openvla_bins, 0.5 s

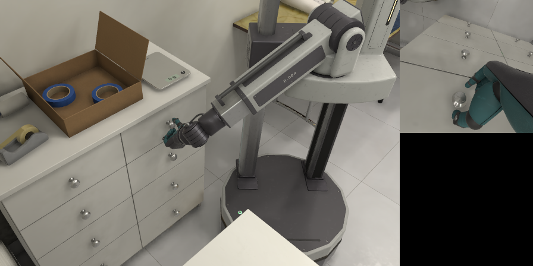R -102 -18 1428, -40 -56 72, -19 82 53, 30, tips 15 14 122, 15 82 123, 6 36 87, -9 32 79, -18 32 70. Camera 1025, 1 -73 -69

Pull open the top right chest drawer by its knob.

120 117 142 128 128 128 84 128 128 128 128 128 128 128 128 128 128 128 128 128 128 128
